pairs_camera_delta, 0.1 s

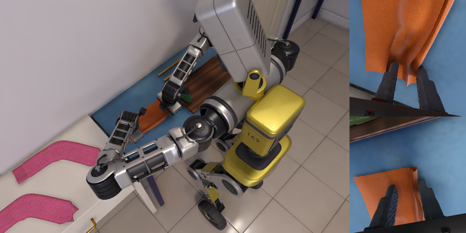R -34 -27 1203, -9 37 92, 67 71 -22, 31. L -193 88 1144, -10 36 93, 67 72 -20, 28. Base. Camera 1796, -8 -54 -84

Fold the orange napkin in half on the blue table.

R: position x=+1 y=+1 z=+0 rotation rx=-0.4 ry=+0.3 rz=-0.2 | L: position x=+0 y=-1 z=-1 rotation rx=-0.4 ry=+0.3 rz=-0.2 | base forward=+0 left=+0 turn_left=+0.0
